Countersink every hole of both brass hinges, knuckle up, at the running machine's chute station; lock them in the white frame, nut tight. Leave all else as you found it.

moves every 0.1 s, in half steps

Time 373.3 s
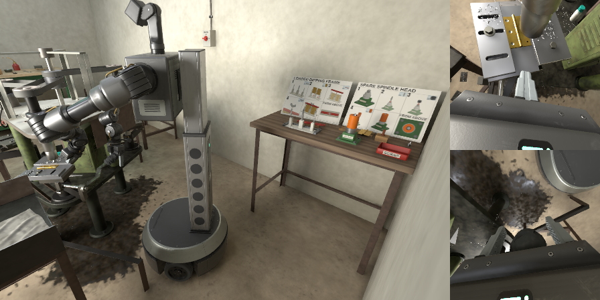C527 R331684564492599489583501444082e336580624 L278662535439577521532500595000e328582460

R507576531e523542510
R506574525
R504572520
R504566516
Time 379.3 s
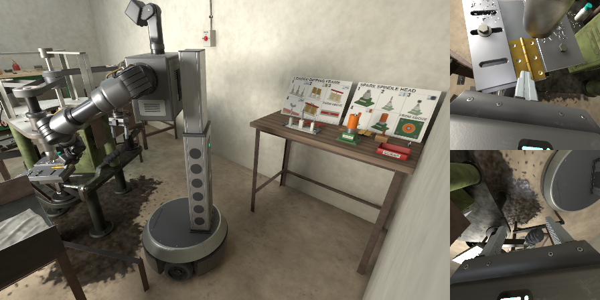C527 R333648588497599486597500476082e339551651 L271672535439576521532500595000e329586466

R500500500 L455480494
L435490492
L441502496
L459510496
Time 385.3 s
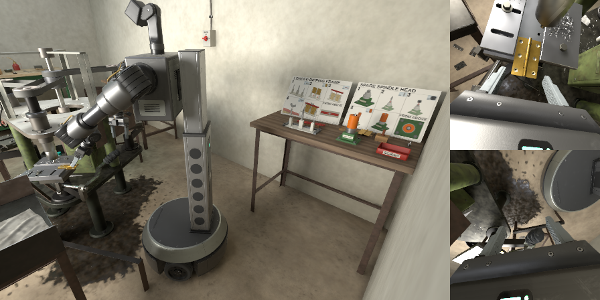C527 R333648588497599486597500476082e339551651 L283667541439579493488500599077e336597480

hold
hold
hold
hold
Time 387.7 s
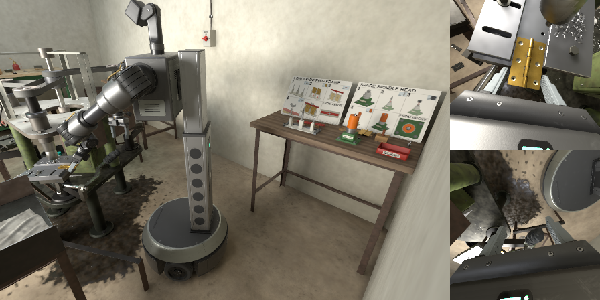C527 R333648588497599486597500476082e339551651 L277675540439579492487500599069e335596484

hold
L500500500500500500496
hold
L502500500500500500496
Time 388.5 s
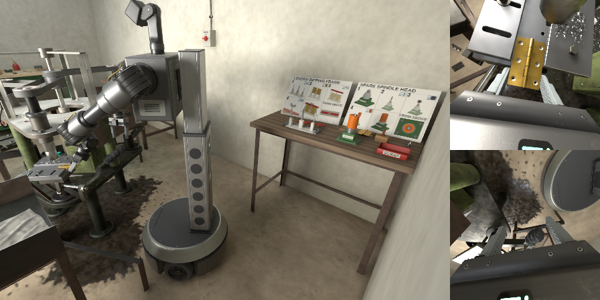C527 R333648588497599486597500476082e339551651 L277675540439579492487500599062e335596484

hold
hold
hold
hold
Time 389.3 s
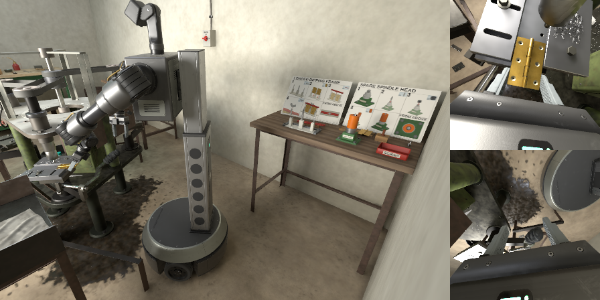C527 R334646590496599484597500477064e341550656 L278673540439579492488500599062e334595483

R525436546480502504500 L524458498500512500500
R525426546476504500500 L537464492500520500500
R521428534473508495500 L551468491500528500500
R511444509475516486500 L565470486500536500500
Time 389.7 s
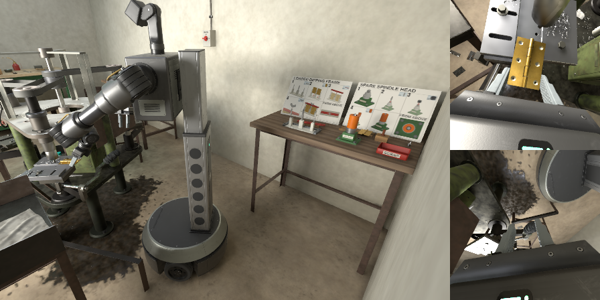C527 R338632598495595469596497474040e357544674 L285665539439579500501500600062e333594473

R501464486478520480500e526488524 L573468487500540500500
R495482468482522476500e498494498 L573466487500542502500
R491488465485522473500 L571466489502542504500
R490490463485522473500 L560468494507540505500
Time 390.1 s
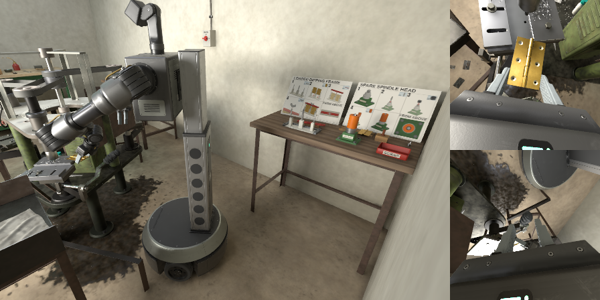C527 R338627594504590457590478462040e359542676 L299659536440578518528500596062e333590459

R488488461485522473500 L550468501511540509500
R490490463485524473500 L543470504513538511500
R490488463486522475500 L539470504515538513500
R488488463484522475500 L539470504515538513500
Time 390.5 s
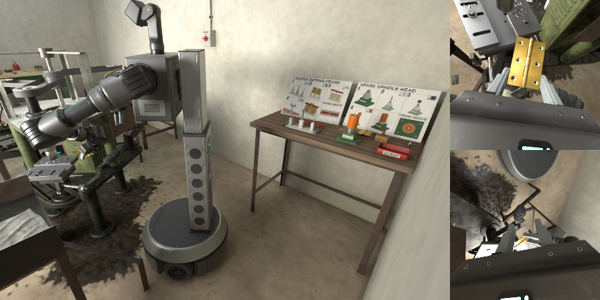C527 R336625586512584447577458452040e356545674 L308653537442572539552496585062e332582446

R490488463485522473500 L536468503517536512500
R488488463485524473500 L536466503517536514500
R488488463485522473500 L536466503517536514500
R488488461484522475500 L537468505515538515500
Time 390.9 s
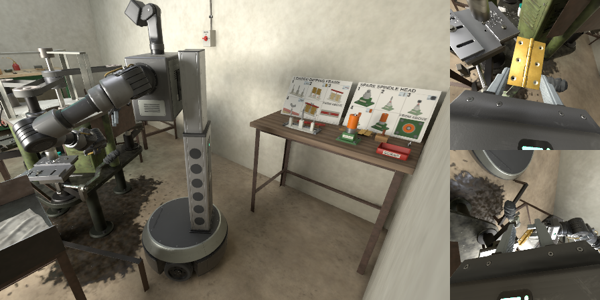C527 R334622579518575437560441446040e354549672 L316647537449562560572493569062e335580435

R488488461484522475500 L539468504515538515500
R488488463486524475500 L541470504515536515500
R488488463485522473500 L540470502517536512500
R486486463485522473500e499522494 L540470502515536513500
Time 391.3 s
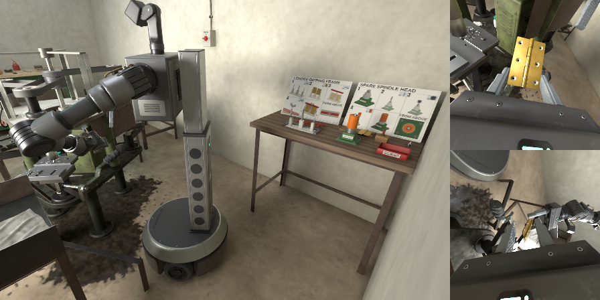C527 R331620572519567428542428445040e354554671 L322641538459552575586495550062e340579427

R486486463486522475500e499522494 L538470500515536513500
R487488465486522475500e499524494 L536472501513532511500
R489490469486520477500 L530478499511526509500
R490492475488516483500 L524482502509520507500
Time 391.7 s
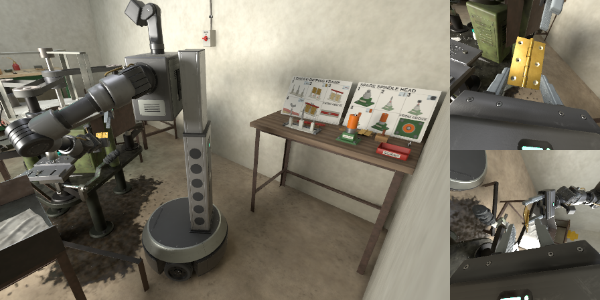C527 R329618564519554418517416448040e353559669 L330635539476541588596499527062e342576422

R492492483493512489500 L516488500507514505500
R495496490495506494500
L504498500
R502500500
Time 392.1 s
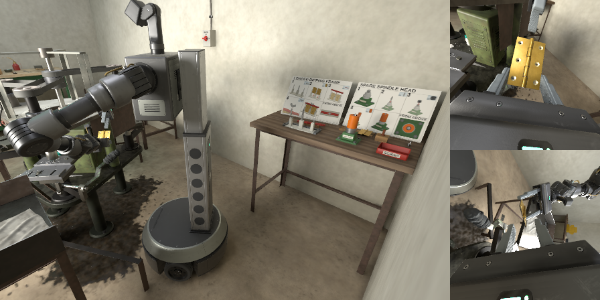C527 R327617562517550415510414451040e353561669 L333634539481538591598501521062e342576421

R502500500500500500500
hold
hold
hold
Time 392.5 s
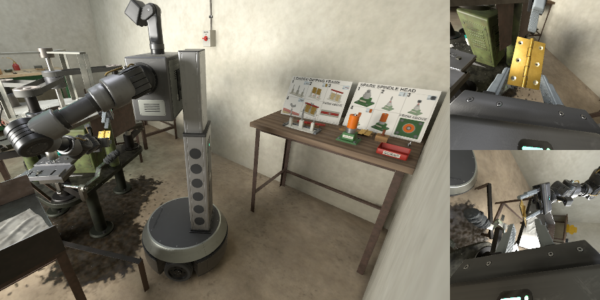C527 R327617562517550415510414451040e354561669 L333634539481538591598501521062e342576421

hold
hold
hold
hold
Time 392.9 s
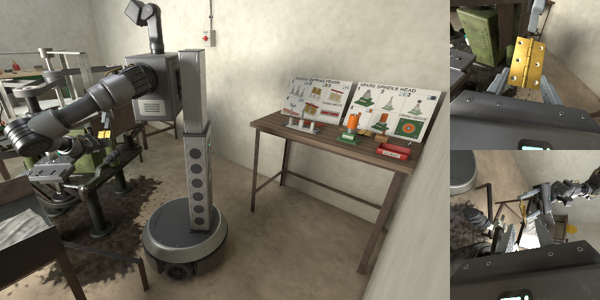C527 R327617562517550415510414451040e354561669 L333634539481538591598501521062e342576421

hold
hold
hold
hold
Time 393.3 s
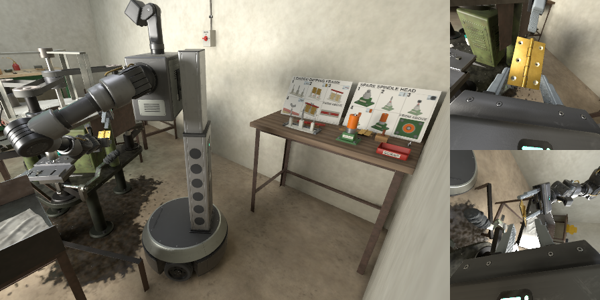C527 R327617562517550415510414451040e354561669 L333634539481538591598501521062e342576421

hold
R503506488
R506514475
R508522463500498502500 L500498500502502500500
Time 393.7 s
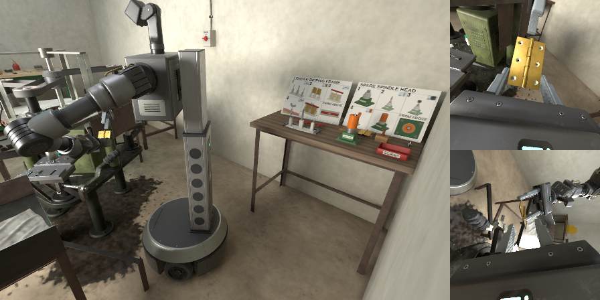C527 R328618559517550415510414451040e353562667 L333634539481538591598501521062e342576421

R508524457 Le494494503
R508522461500498502500
R507520467 L500500500
R506516475
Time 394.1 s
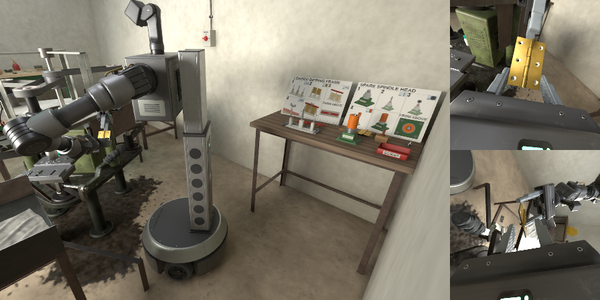C527 R329622553518550416512414451040e349567662 L333634539481537591598500520062e341575422

R506512477
R503508488
hold
R500500500
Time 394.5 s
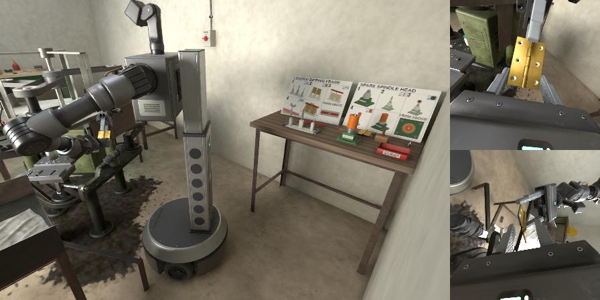C527 R330625549518551416512414451040e348568660 L333634539481537591598500520062e341575422

R500500500498500500460
hold
R500500500500500500500
hold
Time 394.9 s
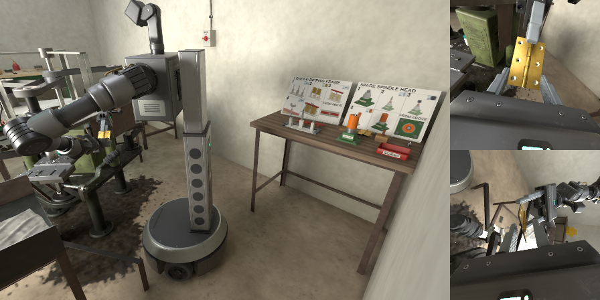C527 R330625549518550415512413451025e348569660 L333634539481537591598500520062e341575422

hold
hold
hold
hold
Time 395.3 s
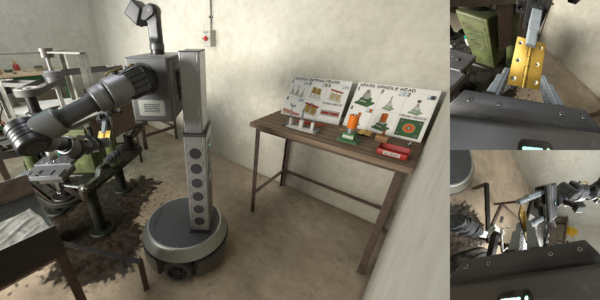C527 R330625549518550415512414451008e348569660 L333634539481537591598501520062e342575422

hold
R500498502
R500496504
hold
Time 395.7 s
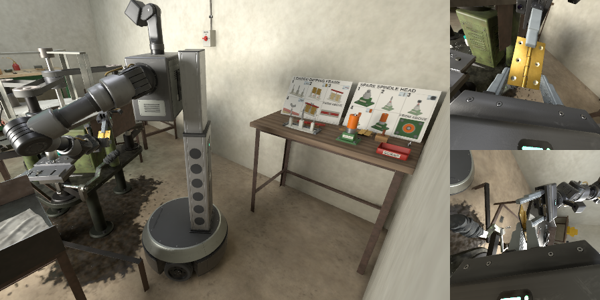C527 R330625549518551416512414451008e348568660 L333634539481537591598501520062e341575422

hold
hold
hold
hold
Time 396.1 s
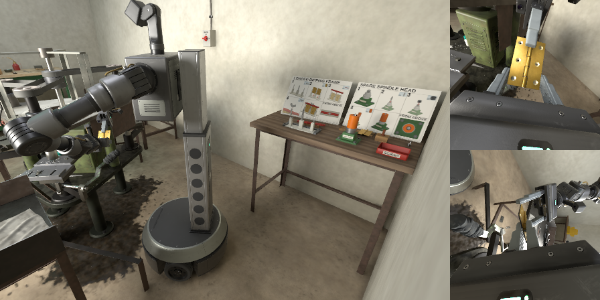C527 R330624549518551416512414451008e348568660 L333633539481537591598501520062e341575422

hold
hold
hold
hold
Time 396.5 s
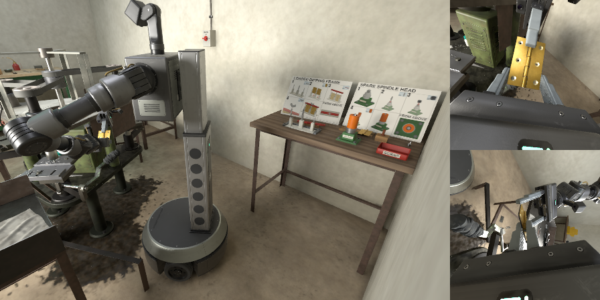C527 R330624549518551416512414451008e348568660 L333633539481537591598501520062e341575422

hold
hold
hold
hold
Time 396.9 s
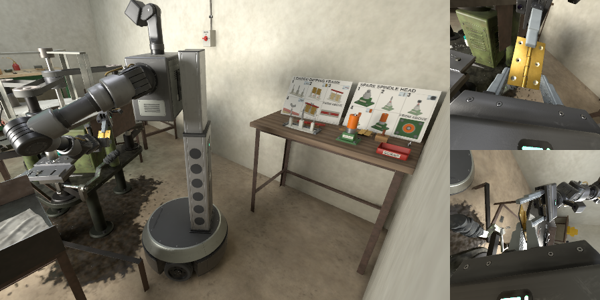C527 R330624549518551416512414451008e348568660 L333633539481537591598501520062e341575422

hold
L500500500500500500500
hold
hold
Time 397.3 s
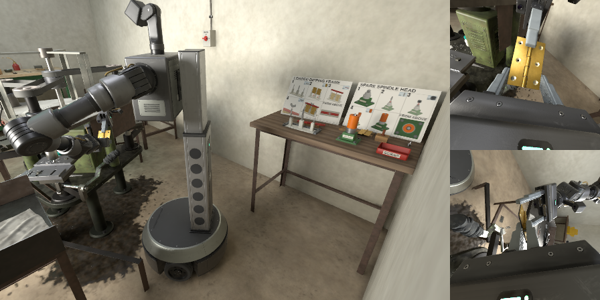C527 R330624549518551416512414451008e349568660 L333633539481537591598501520062e341575422

hold
hold
L500500500500500500518
hold
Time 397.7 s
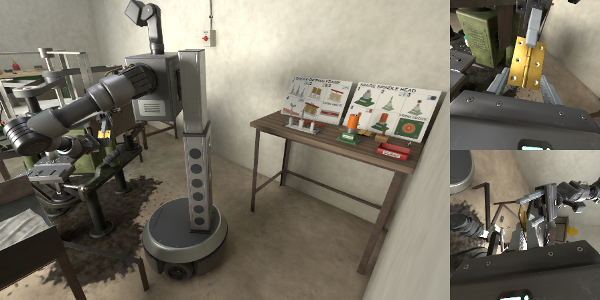C527 R330624549518551416512414451008e349568660 L333633539481537591598501520062e341575422

hold
hold
hold
hold
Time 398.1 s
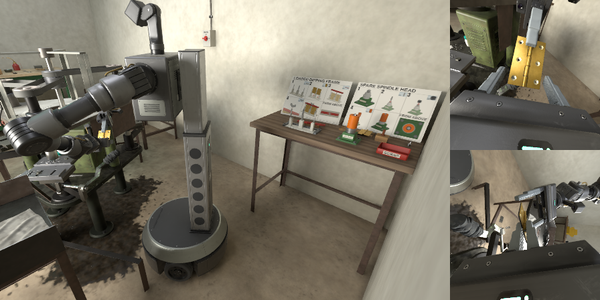C527 R330624549518550415512414451008e349568660 L332634539481537591598501520080e341575422

L503496490
L507490471498500498500
L509478447e533476447
L507466425496498500500e553466423
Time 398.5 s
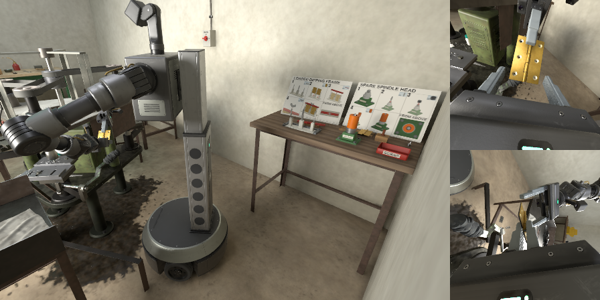C527 R330624549518550415512414451008e349568660 L333632535481538591598500520080e344573417

R499494508 L498454412494498505500e557448420
R495484527 L483444409489496509500
R492468543502496504500 L469436413483496512500
R495456551507488509500 L464434415481494512500
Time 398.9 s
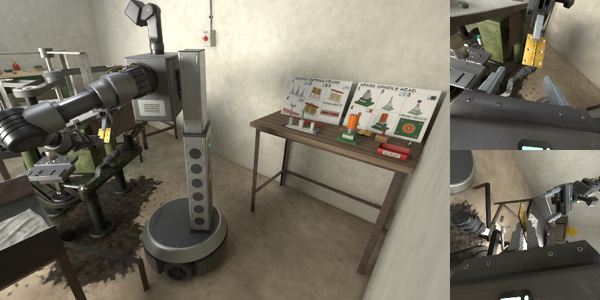C527 R329622554518551416513414451008e350566663 L331621516477543587597507523080e355560401

R500450540513478515500 L460432415479494512500
R506454525518472518500 L461436413481494510500
R507458513518470520500 L459434413481494512500
R509460511518468522500 L459434412481494512500
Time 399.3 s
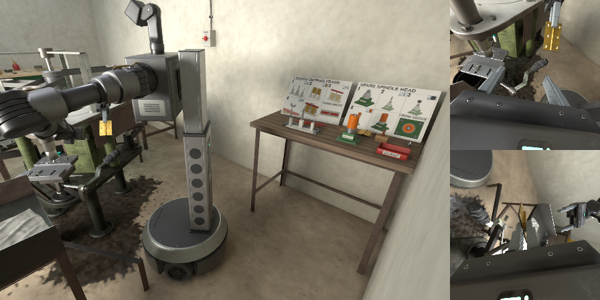C527 R329613560524560424529421446008e347553664 L324610501471551581596516525080e368546391

R509458511518468522500 L460432415479494512500
R507458511520470522500 L460434415479494512500e560458474
R507458513520470522500 L460434415479494512500
R507458513520470522500 L460436415481494510500
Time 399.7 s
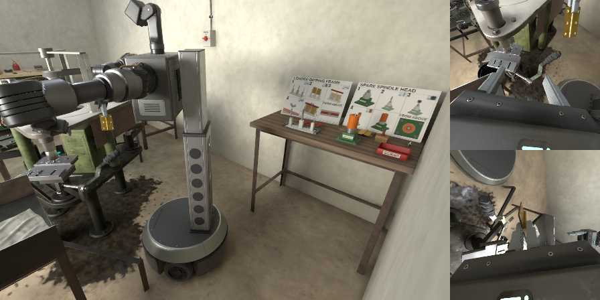C527 R331604563528575440554436445008e343539658 L316595482462559571592529526080e381539385

R505460512520470520500e485424465 L467446429485494508500
R505458512520470520500e488420463 L475458446487496507500
R505458512518470520500 L483474468
R505458514518470522500 L490486485496498502500
